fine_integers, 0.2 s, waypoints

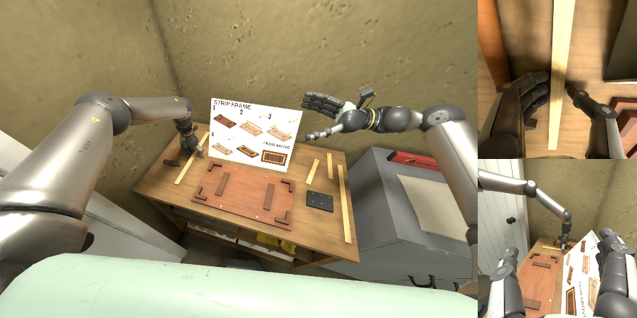R 549 -177 376, 8 99 -7, 98 -6 17, 126, tips 0 -75 145, 23 74 147, 0 74 147, -23 74 147. L 665 293 18, -1 0 -100, -22 -98 0, 31, tips 0 25 145, 23 -23 146, 0 -23 146, -23 -23 146. Base. Head 5 52. Camera 130 5 680, 62 5 -79, 8 -100 0
54868,-17703,37599,-12333,-13566,-13497,12610,0,-7532,14508,2303,7362,14675,0,7362,14674,-2303,7362,14675,66535,29341,1754,-31220,3412,85,3051,0,2509,14471,2303,-2302,14625,0,-2312,14636,-2303,-2322,14646,0,0,0,815,9014

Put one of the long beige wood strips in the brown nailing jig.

54926,-17688,37551,-12340,-13573,-13494,12610,0,-7528,14510,2303,7360,14675,0,7360,14675,-2303,7360,14675,66475,29361,1376,-31219,3398,109,3011,0,2406,14478,2303,-2221,14634,0,-2226,14638,-2303,-2230,14641,-2,0,1,818,9012
